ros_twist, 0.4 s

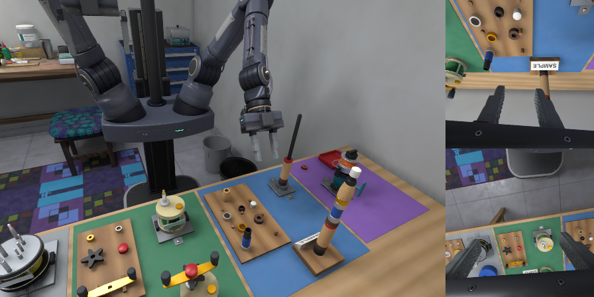R 364 -150 441, 0 0 -100, 0 100 0, 110. L 596 225 203, 64 -4 -77, 7 100 0, 41. Base. Camera 1049 -100 583, -77 32 -56, 35 93 6

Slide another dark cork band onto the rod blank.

right_twist: {linear: {x: 0.000, y: 0.000, z: 0.000}, angular: {x: 0.00, y: 0.00, z: 0.00}}
right_gripper: {position: 0.110}
left_twist: {linear: {x: 0.079, y: -0.036, z: -0.201}, angular: {x: 0.00, y: 0.01, z: -0.67}}
left_gripper: {position: 0.041}
cmd_vel: {linear: {x: 0.000, y: 0.000}, angular: {z: 0.000}}
